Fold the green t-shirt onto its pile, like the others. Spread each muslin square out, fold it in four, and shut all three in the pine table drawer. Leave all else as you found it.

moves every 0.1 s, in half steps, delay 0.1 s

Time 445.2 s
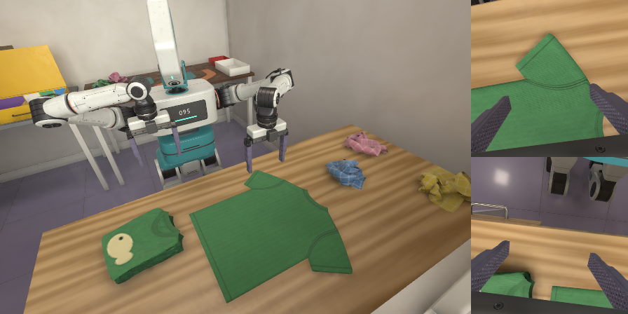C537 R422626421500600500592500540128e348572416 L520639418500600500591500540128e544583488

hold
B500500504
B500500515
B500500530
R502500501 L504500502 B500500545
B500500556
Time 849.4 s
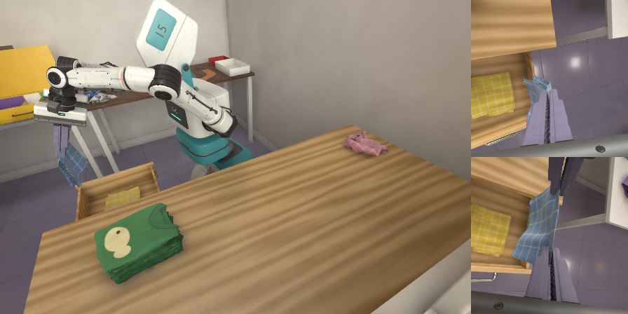C537 R332607433479585452418458461005e341576536 L344608407462590482418457461003e445555416

hold
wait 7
R500502500 L500502500
R502512501 L500510500500502500500
R501522503 L499522502498506499500
R501528503 L501530503498506499500
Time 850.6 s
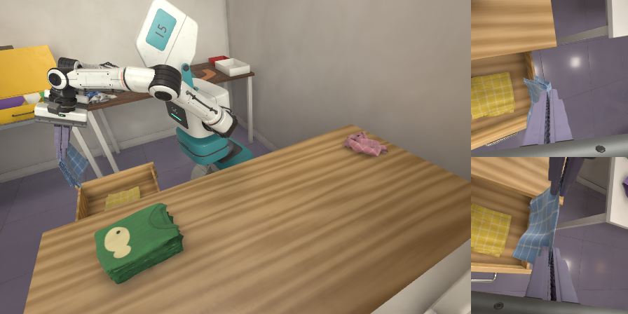C537 R332609433479585452418458461005e340576536 L344610408461590482418457462003e445555416

R500532504500502500500 L501532503498506499500
R500534504 L499532502498506499500
R501536503500502500500 L499536502498506499500
R501540503 L501540503498506499500
R501542503 L501542503498506499500
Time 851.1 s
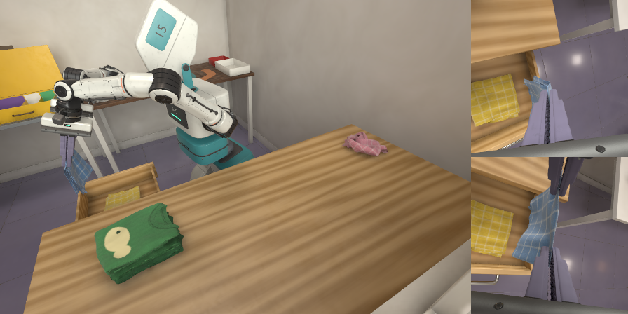C537 R332618434478585452418458462005e338580538 L344619408461590482416457468003e445556413

R500544504500502500500 L498544504498506499500
R501548503 L499548502496506498500
R502548501 L501550503498508499500
R501552503501502498500 L501550503498508499500
R501552503 L500552500498506499500e493524478
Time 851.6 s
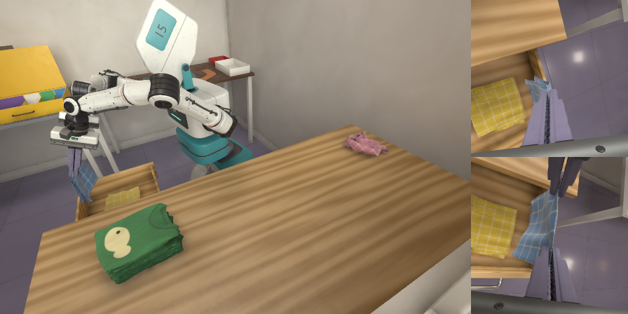C537 R333629435478585453418458463005e336585540 L344631409461590483413458473003e444559411

R502554501500502500500 L500554500498506499500e491526478
R503556499 L499558497498506499500
R502558501500502500500 L500556500498506499500
R501558503 L502558501498506499500e491528482
R505556503e496518503 L505556503498506499500e493532478
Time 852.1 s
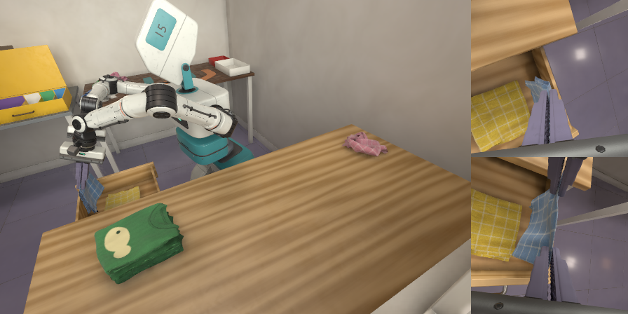C537 R333646435477585453416458464005e334591540 L344647409461591484411458480003e441565407

R515552505e496514503 L515552505498506499500e499520484
R526546511e496514504 L526546511498506499500e506514483
R538536517501500498500e497510505 L538536517498504499500e515512479
R547528522502500496500 L547528522500504496500e520504483
R549526523503500495500 L548526520501504494500e516496490
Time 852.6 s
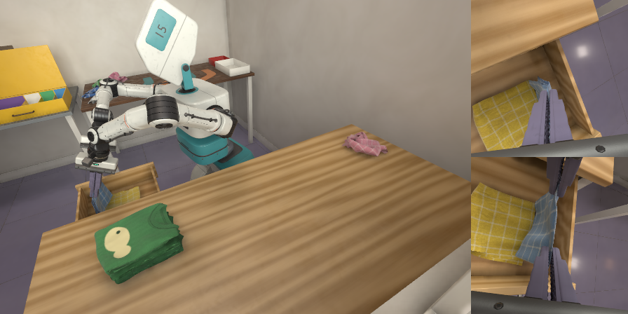C537 R340659438478586453416459464005e333595541 L350660412461591484410459485003e442570401

R542528519503500495500 L542526519501502494500e510496494
R524518510502500496500 L526518511501500494500
R509506505
R502500501
hold
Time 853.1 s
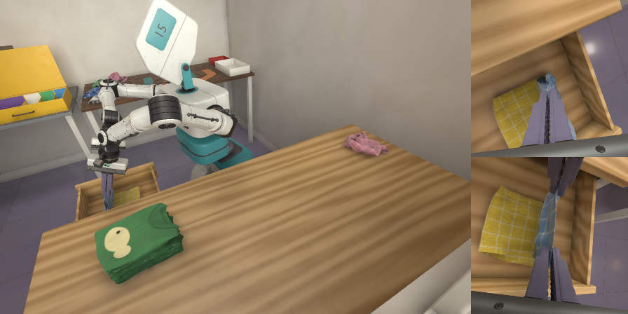C537 R347663441480587454415462464005e333597541 L358664415465592485408463486003e445570400

hold
L500500500
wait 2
R517514506502500496500 L516514508501502498500
R533528514503500495500 L533528514503502495500
R537536516504500493500 L538534517504500493500
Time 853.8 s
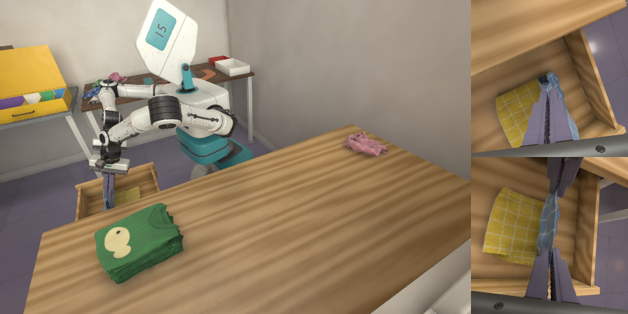C537 R350665442482588455414463463005e333597541 L360666416466593486408464486003e445570399

R535536515502500492500 L535534515504500493500
R533534514502500492500 L533536514502500492500e498516490
R530534515504500493500 L531534514502500492500e500526482
R528534512504500493500 L529534513504500493500
R526532511503500495500 L526532511503500495500
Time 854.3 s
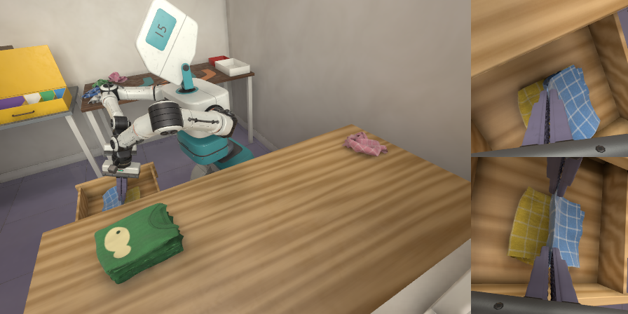C537 R358675446487590458412470463005e332602541 L369675420472595488406470485003e445574397

R524528510502500496500 L524530510503500495500
R523528512502500496500 L523528512e499522488
R521528511502500496500 L521526511502500496500e502530483
R519526507 L519524507e502524487
R517522506 L517524506e500518491
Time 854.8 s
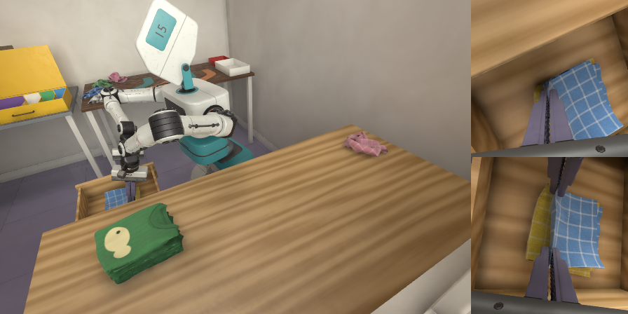C537 R365683449491591459411474462005e332606539 L375683423476596490405474484003e445579394

R514518507 L514520507e500518491
R509510505 L509510505e501512494
L504504502
hold
L500500500
hold
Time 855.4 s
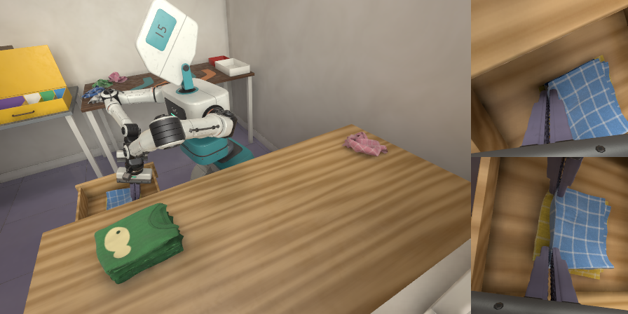C537 R367686450491591459411474462005e332608538 L378687424476596490405474484003e445583392

R500500500500500500513 L500498500500500500515
R505498503 L505496503
R511496505500500500525 L512494504500500500527
R515492505 L515492505
R517490506500500500535 L516492508500500500530
R518490509 L518490509
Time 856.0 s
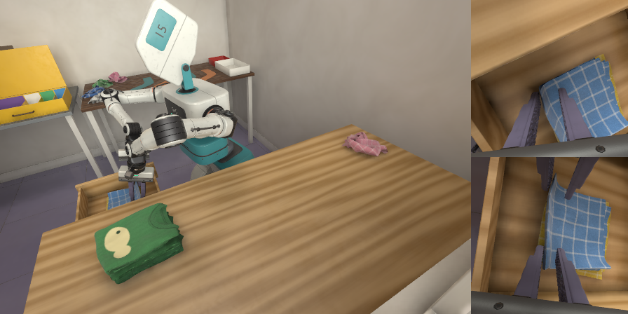C537 R370684451491591459411474462031e332608538 L381685425476596490405474484039e447582391

R520488510 L522488509
R522482509e500484496 L522482509
R522474509e504476493 L521474511
R521460508 L518460509
R514446507501500498503 L515446505e527470505
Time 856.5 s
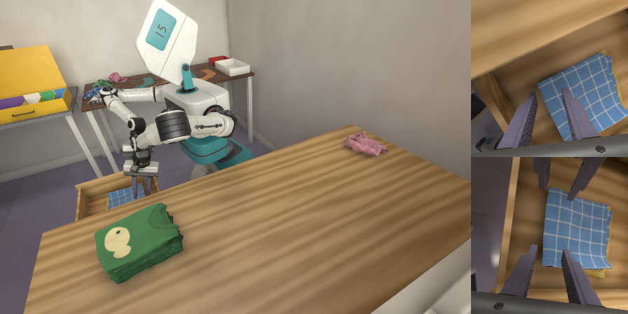C537 R375679454491591459411474463040e332604536 L386680428475596490405474484040e451578391

R505428503 L505428503
R498420499500500500500 L498420499
R491414495 L491414495
R486416493 L485416495
R491448495 L490448497
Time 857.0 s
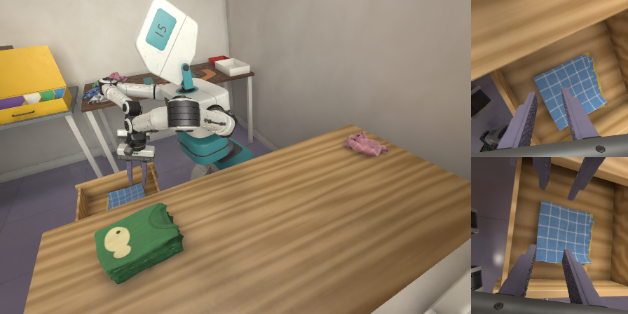C537 R375658454491591459411474463043e334594539 L386659428475596490405474484040e459570392

R496484498 L496484498
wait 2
R500500500
hold
R498494499498500499500 L500490500498502499503
R494486499496502498500 L501472498495504497500
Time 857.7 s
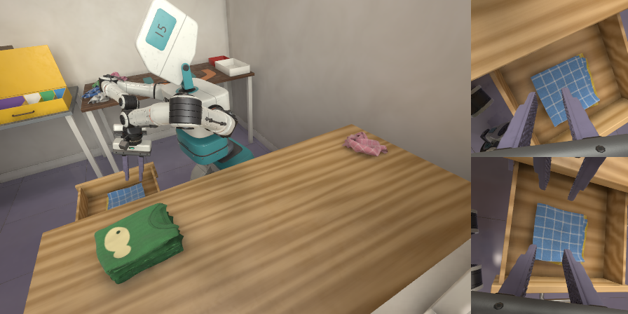C537 R375654453491591459411474462043e334591540 L385655427476596490405474484040e461568393

R491478500496502496500 L502456496493504496500
R489474499496502496500 L503448495493506496500
R487472498494504495500 L505444491493506496500e514476516
R486470497494504495500 L508444488490506497500
R485468495492504494497 L509448487488508496500
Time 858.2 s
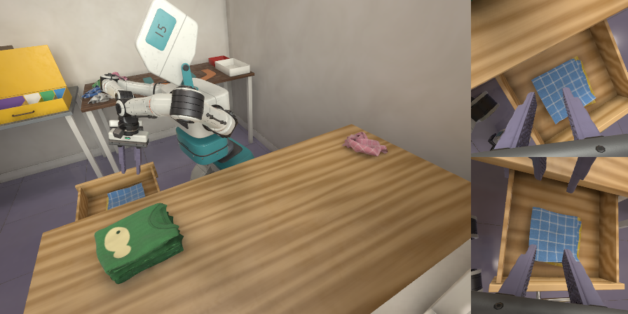C537 R372648453493589455409476465043e334591545 L386643426478596486403476490043e463564396

R482466491492504494500 L511456483489510495500
R482470491492506494500e500496522 L514464478488510494503
R480472490490506493500e501496525 L517470475488508494500
R479474489488506492500e499506524 L522472471488508494500
R477474484487506491500 L523474463487510495500
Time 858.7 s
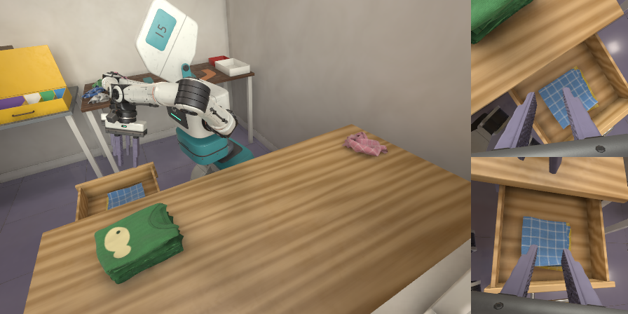C537 R367639451497586449406479471040e334590551 L390632421480595477402480501043e467560398

R478474482487508491500 L530476455487510495504
R476474481488508489500 L535478448488510494500
R476476481486508488496 L538478443488510494500
R475476478485508490500 L540480439486510493500
R476478477487506491500 L544482435485508495500
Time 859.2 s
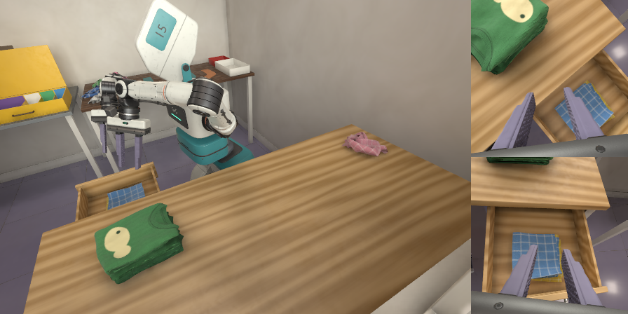C537 R361632446501579438403485480040e333594556 L398625408482593467402486513047e476561395

R474480476487506491500 L549484430487508495500e558518487
R475482474487508491500 L550486429488508494500e560522488
R477484475487508491500 L550488429488508494500e556528486
R477488475488506492497 L550490429489508495500e556534486
R476488477488506492500 L547492430489508495500e556536488
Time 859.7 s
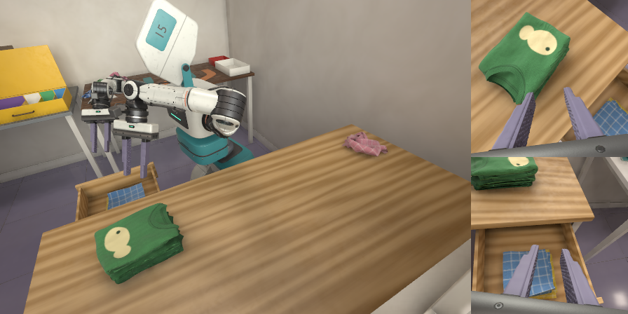C537 R354627440503570429401492488036e333597558 L411621389484589458403493522047e492567391

R480492477490504493500 L545494433489506495503e551538488
R480494478492504494500 L543496437491506495500e545538491
R483494480492504494500 L541498442490506497500e543536495
R485496481492504494500 L536498447490504497500e535538493
R488498487495504497500 L526498462495502497500e522532493
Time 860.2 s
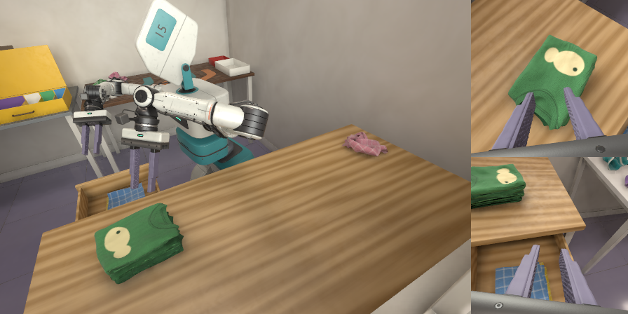C537 R349625434505564423400498493033e332600557 L423619371483586452404498530047e506578388

R495498493 L512500481
L504500497498500499500
R499500502498500499500
hold
R500500500
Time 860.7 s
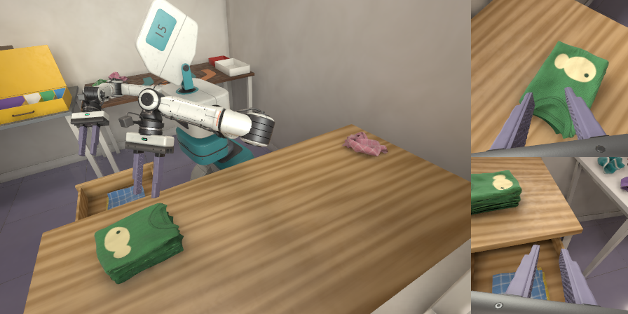C537 R347624432504561421400500495033e332601557 L427619367484585450405500531050e509582387

hold
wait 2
B500500502
B500500507
B500500514
B500500522
